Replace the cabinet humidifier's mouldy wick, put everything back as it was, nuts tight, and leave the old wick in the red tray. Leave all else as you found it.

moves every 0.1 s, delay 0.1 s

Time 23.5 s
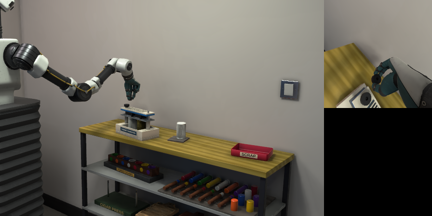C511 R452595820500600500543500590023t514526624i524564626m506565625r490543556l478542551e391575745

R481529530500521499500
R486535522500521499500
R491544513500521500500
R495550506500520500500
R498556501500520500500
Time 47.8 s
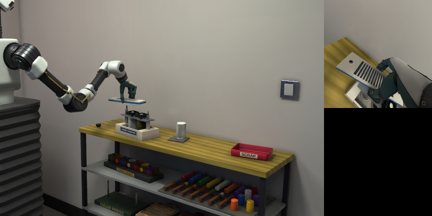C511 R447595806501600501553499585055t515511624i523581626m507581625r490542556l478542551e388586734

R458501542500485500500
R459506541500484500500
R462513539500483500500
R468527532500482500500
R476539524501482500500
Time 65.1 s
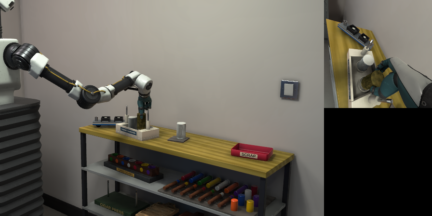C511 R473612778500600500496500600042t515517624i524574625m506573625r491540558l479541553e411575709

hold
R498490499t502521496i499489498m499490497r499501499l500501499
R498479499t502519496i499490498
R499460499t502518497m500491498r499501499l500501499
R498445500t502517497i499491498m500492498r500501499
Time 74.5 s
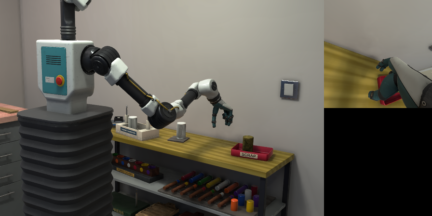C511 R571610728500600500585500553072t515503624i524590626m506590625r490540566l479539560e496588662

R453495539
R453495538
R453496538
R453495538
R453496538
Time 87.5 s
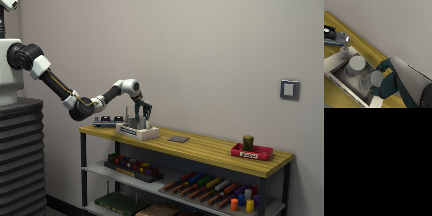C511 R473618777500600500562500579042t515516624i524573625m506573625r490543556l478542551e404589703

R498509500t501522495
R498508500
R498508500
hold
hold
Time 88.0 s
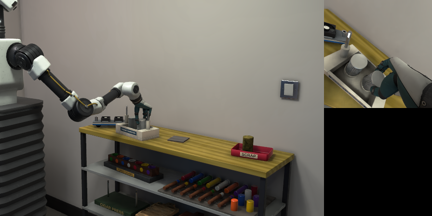C511 R473620778501600501562499579042t515516624i524573625m506573625r490543556l478542551e403590704

R498504500t501516497i499492498m500492498
R498502500t500505500i500497500m500497500
R498501499t500499500i500501500m500501500
R498498499t500497500i500503500m500503500
R498492499t500496500i500505500m500505500
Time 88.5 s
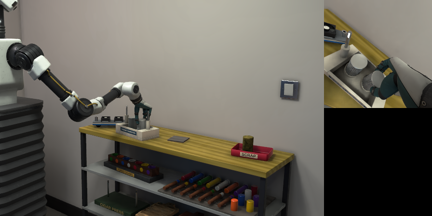C511 R473620778500600500562499579046t515514624i524575625m506575625r490543556l478542551e403590703

R498484500t500484500i500519500m500519500r500498504l501498503
R498472500500498500500t500486500i500519499m501520499r500499504l500499503
R498466501500496500500t500491500i500513499m501513499r500498507l500499504
R495470504500493500500i500503500l500499502
R490479509500489500500r500500504l501498504
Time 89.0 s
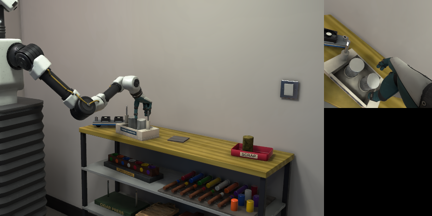C511 R473610778500600500558500581079t515500624i524594625m506594625r490541562l478540555e407587704

R479487521500487500500r500500502l501499504
R468491533500486500500r500500502
R460494542500487500500
R457495545500488500500r500500502l500500501
R457497545500490500500
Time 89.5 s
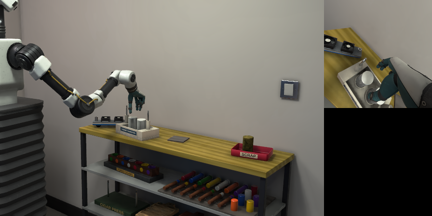C511 R459606793500600500539500592079t515500624i524593626m507594625r490541565l479539559e400588717

R457498545501491500500
R458500544501492500500
R457500545500491500500
R457503545500490500500
R457504545500488499500
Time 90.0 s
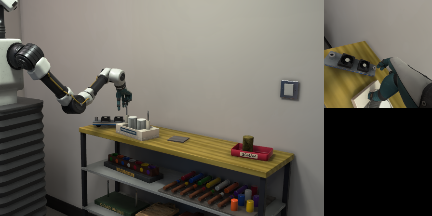C511 R438607815500600500525500597079t515500624i524593626m507594625r490541566l479539560e386588737

R461509540501486499500
R466513534501484500500
R479519521501485500500
R490521510500488500500
R497522502500492500500
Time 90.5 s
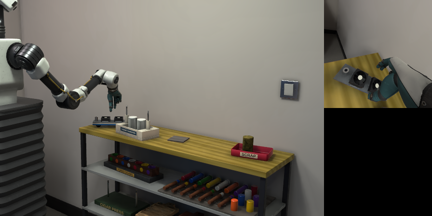C511 R425615829500600501501499600079t515500624i524593626m507594625r490541566l479539560e379585746

R499518499500495500500
R498511499
hold
hold
hold
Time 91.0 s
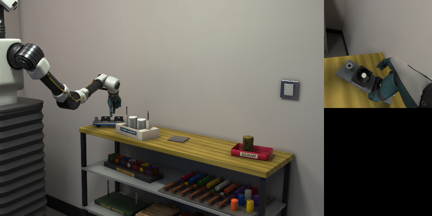C511 R425620829500600501497499600079t515500624i524593626m507594625r490541566l479539560e379585745

hold
R500508499
R501518498
R500523498
R499520499
R499516500
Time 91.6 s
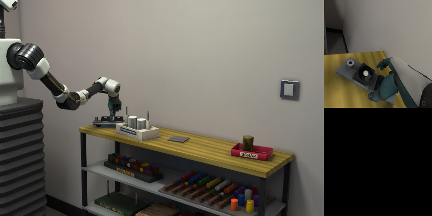C511 R426627829500600501497499600079t515500624i524593626m507594625r490541566l479539560e379586744

R498511500
R499504500
hold
R499499499
hold
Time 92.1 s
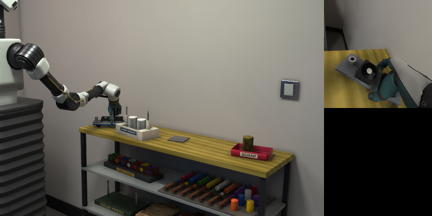C511 R426631829500600501497499600079t515500624i524593626m507594625r490541566l479539560e379586744

hold
Rt500506500i500496499m500494500
hold
Ri500496500m500495501
Rt500505500i500493500m500495500
Rt500505500m500495500
Rt500505500i500495500m500495500
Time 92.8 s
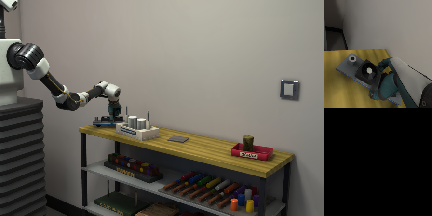C511 R426631829500600501497499600064t515507624i524586625m506586625r490541566l479539560e379586744

Rt500500501i500495500m500495500
Rt500499500i500499500m500495500
Rt500508500i500497500m500498500r500500499l500500499
Rt501518498i499495500m500496499r500500497l500500497
Rt501524497i499490499m500493498l501500497
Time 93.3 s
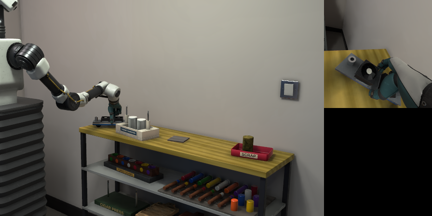C511 R426631829500600501497499600058t515509625i524582625m506582625r490541566l478539559e379586744

Rt501521497m500491498r500500497
R498495500t501521497i499487499m499489498r500500497l501501498
R498491500l501501498
R498481500501502500500r500500497l500500498
R499470499501506500500r500500497l500500498
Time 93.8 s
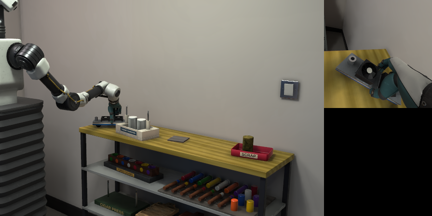C511 R426630829500600501497499600056t515511624i523582625m506582625r490541561l479540555e379587744

R499457499500510500500
R498446499500512500500r500501497l500501498
R501439498500515500500
R506441492500517500500
R514448483499518500500r499501498l500501499
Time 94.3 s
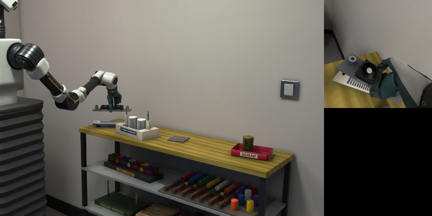C511 R426608828500600501516499599056t515511624i523582625m506582625r490541557l479541552e377585746

R523460473499518500500
R531473464499518500500
R537486458500517500500
R540494454500517500500
R542496453500516500500
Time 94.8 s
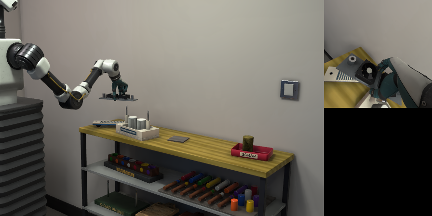C511 R440594813500600501544499590056t515511624i523582625m506582625r490542556l478542551e387586738

R542496453499515499500
R540497454500514499500
R537498457500513500500
R533499462500511500500
R525500472500510500500
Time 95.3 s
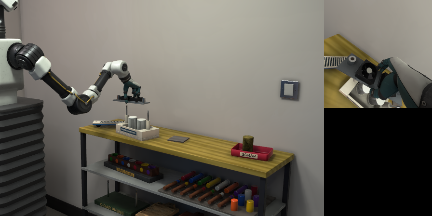C511 R461594792500600501565499576056t515511624i523582625m506582625r490542556l478542551e401587720

R515504482500510500500
R506506491500508500500
R501508496499505499500
R499507499499503499500
hold
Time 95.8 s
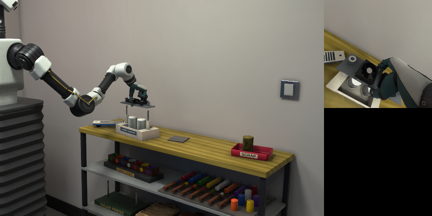C511 R467597785501600501574499568056t515511624i523582625m506582625r490542556l478542551e402588716

hold
hold
R498500499501500501500
R498503498502500501500
R498506498
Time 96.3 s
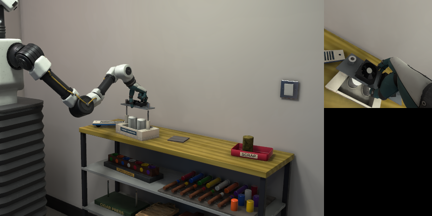C511 R467599785500600501575499567056t515511624i523582625m506582625r490542556l478542551e401588715

R498506499
R498504500
hold
hold
hold
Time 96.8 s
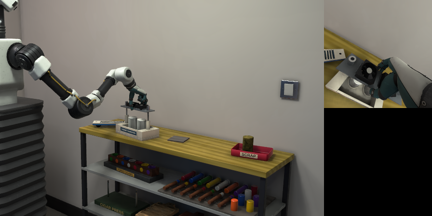C511 R467602785500600502574499567056t515511624i523582625m506582625r490542556l478542551e401589714

hold
R498498500
R498500500
R498501500
hold
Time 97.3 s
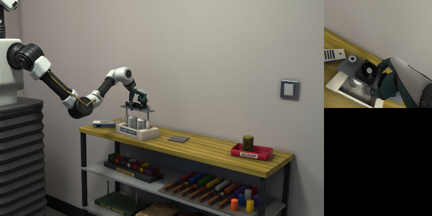C511 R466602785500600502574499567056t515511624i523582625m506582625r490542556l478542551e401589714

hold
R499498499
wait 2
R498500500
R498503500
R498505500
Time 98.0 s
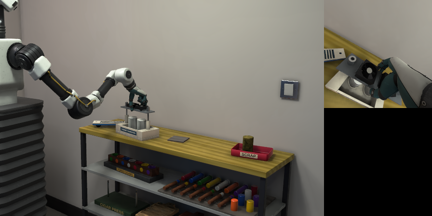C511 R466604785500600502574499567056t515511624i523582625m506582625r490542556l478542551e400590714

R499505499
R499503499
hold
hold
hold
R498502500
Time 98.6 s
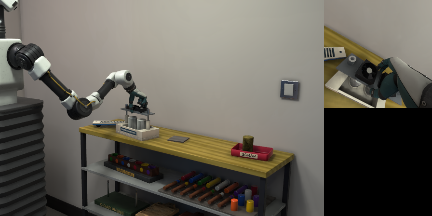C511 R467606785500600502574499567056t515511624i523582625m506582625r490542556l478542551e400590713

R498507500
R498515500
R499518500
R498516500
R498510499
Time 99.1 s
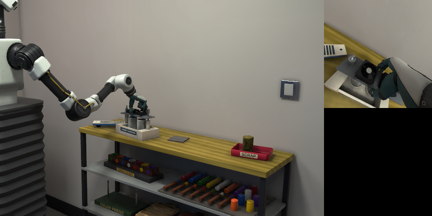C511 R467613785500600502574499567056t515511624i523582625m506582625r490542556l478542551e398592712

R498503500
hold
R498498500
hold
hold
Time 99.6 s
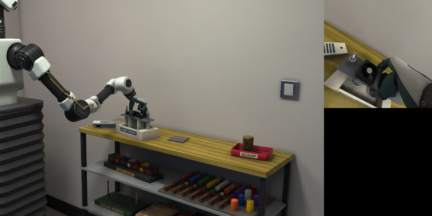C511 R466614785500600502574499567056t515511624i523582625m506582625r490542556l478542551e397593712

hold
R499500500t500516498i500491499m501492499r500501500
Rt500505500i500497500m500497500
Rt500499500i500501500m500501500r500499500
R498497499t500497500i500504500m499504500r500499500
R498491499t500496500i500505500m500505500
R499483499t500490500i500511500m500511500r500499502l500499501
R499471500500499500500t501492500i500508500m500508500r500499506l501498505
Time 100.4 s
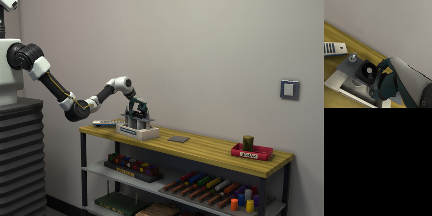C511 R466613785500600502574499567065t514506624i524587625m506587625r490542556l478542551e398592712

R498465500500497500500t501495500m500505500r500499505l500499504
R497469501500493500500l500499503
R494479504500489500500r500500502l500500502
R485489514500485500500t500501500r500500502
R476495525500482500500r500500502l501500502
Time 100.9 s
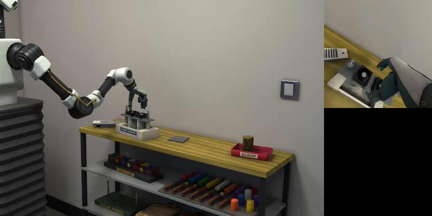C511 R465601786500600502567499574079t515500624i524593625m506594625r490540562l478540556e402588714

R466502536500482500500r500500502
R461507541500484499500r500500502l500500502
R458509544500486499500r500500502
R459511544500487499500
R459512543500488500500l501499501
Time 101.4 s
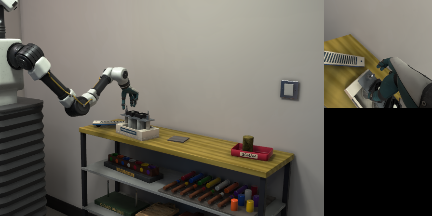C511 R449604804500600502545499589078t515500624i524593625m506594625r490540565l478540559e390590730

R460513542500488500500
R460515542500486500500
R461517541500483499500
R467520534500481499500
R475521526500481499500
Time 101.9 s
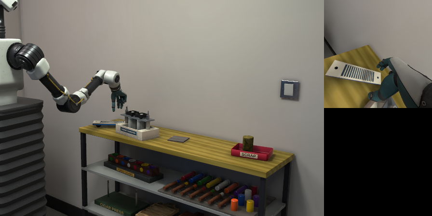C511 R430612824500600501522499598078t515500624i524593625m506594625r490540566l479539560e378587743

R486522514500483500500
R493522506501486500500
R498521500501491500500
R498517499501495500500
R498510499500498500500
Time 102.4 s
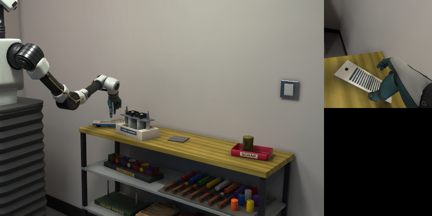C511 R426623829500600501498499600078t515500624i524593625m506594625r490540566l479539560e379586744

hold
hold
hold
R499506500500499500500
R500514500
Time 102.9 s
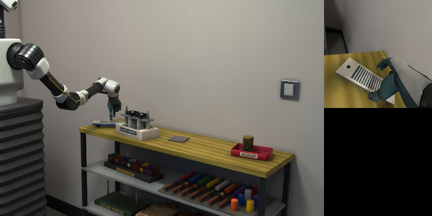C511 R425626829500600501497499600078t515500624i524593625m506594625r490540566l479539560e379586744

R499518500
R499516500
R498512500
R499508500
R499503499
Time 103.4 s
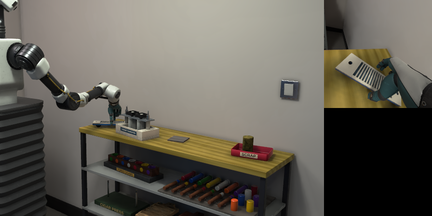C511 R426634830499600501496499600078t515500624i524593625m506594625r490540566l479539560e379586744

R499500499
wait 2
Rt500506500i500495500m500495500
hold
Ri500495500m500495500
Rt500505500i500495500m500495500
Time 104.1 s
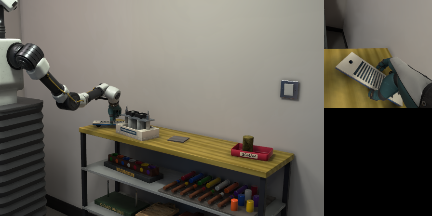C511 R426634829500600501496499600068t515506624i524589625m506589625r490540566l479539560e379586744

Rt500505500i500495500m500495500
Rt500505500i500495500m500495500
Rt500505500i500495500m500495500
Rt499500500i500495500m500495500
Rt500503500i500499500m500499500
Rt500512499i500496500m500496499r500500498l500501498
